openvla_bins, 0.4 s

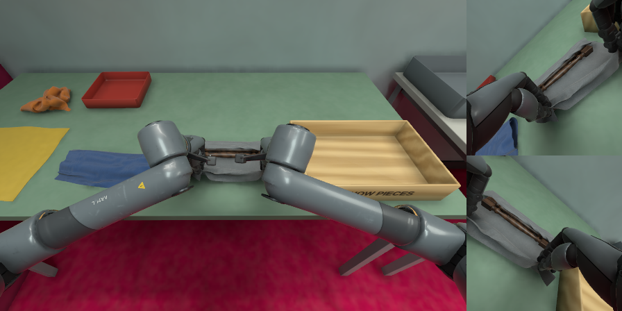R 90 35 597, -1 66 75, 6 -75 66, 0, tips 15 40 125, 24 53 126, 6 52 125, -13 48 121. L -98 31 610, 1 67 74, -13 74 -66, 0, tips 16 -37 125, 24 -50 125, 6 -49 126, -13 -47 121. Base. Head 0 49. Camera 536, 0 -66 -75

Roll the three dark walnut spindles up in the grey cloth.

128 118 125 126 127 127 2 128 128 128 128 128 128 128 128 128 128 128 128 122 117 123 125 123 122 0 128 128 128 128 128 128 128 128 128 128 128 128 128 128 128 128 128
